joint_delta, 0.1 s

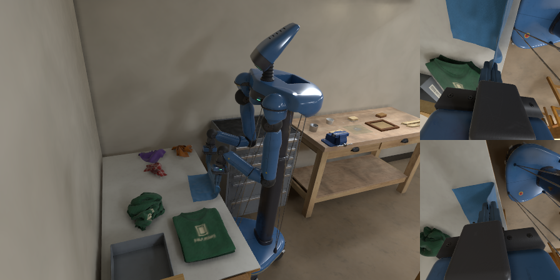R joints -2 -20 134 3 -108 95, 319 -196 124, 11 5 -99, -99 4 -11, 6. L joints -42 -10 125 -14 -113 -55, 323 64 124, 17 15 -97, -99 4 -17, 5. Torso joints 758. Base. Camera 752 1410 1206, -23 -85 -48, -97 25 3

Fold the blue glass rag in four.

R504543465500481507498 L532529467505506460495 B500500500
